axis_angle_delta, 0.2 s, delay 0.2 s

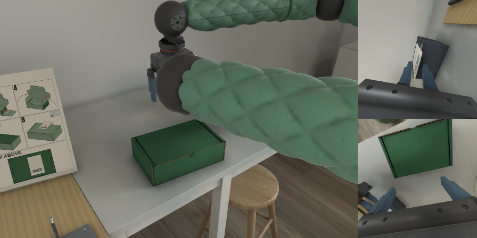R 821 27 190, 0 0 -100, 29 96 0, 110. L 868 -232 77, 99 10 -10, -10 -1 -99, 24. Base. Camera 270 556 567, 60 -61 -52, -71 -70 0

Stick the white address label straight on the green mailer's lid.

right position: 0.0 0.0 0.0; rotation: 0.99 0.12 -0.04 0.1
left position: 0.4 0.1 0.0; rotation: 0.15 0.74 -0.66 0.1
base: 0.0 0.0 0.0
